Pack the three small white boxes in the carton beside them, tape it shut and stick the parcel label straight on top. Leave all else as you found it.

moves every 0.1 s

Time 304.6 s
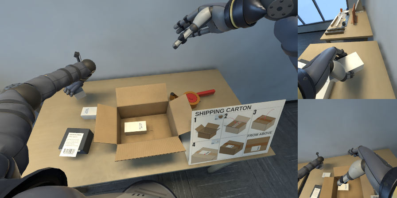C553 R517552346425566507517509598096t515488623i521606624m504606625r487607622l472604602e606567288 L387654387477591533583500556050t516484624i521418625m504420625r487421622l472412609e401584312 E512553

R500500499 B500500574
L501499500 B500500568
B500500561
B500500552
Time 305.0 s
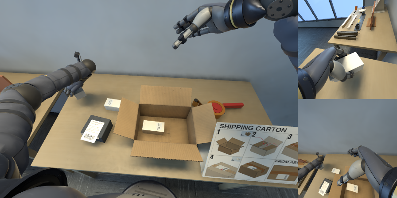C553 R517552346425566507517509598096t515488623i521606624m504606625r487607622l472604602e606567288 L387654387477591533583500556050t516484624i521418625m504420625r487421622l472412609e401584312 E512553

B500500541
R502500499 L502499500 B500500528
B500500516
R504499499 L504498501
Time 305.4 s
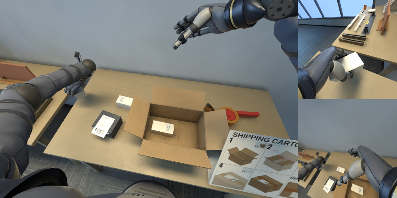C553 R517552346426566507517509598096t515488623i521606624m504606625r487607622l472604602e607568288 L388654387477591534583500556050t516484624i521418625m504420625r487421622l472412609e402584312 E512553

R503499500
hold
hold
R499500499
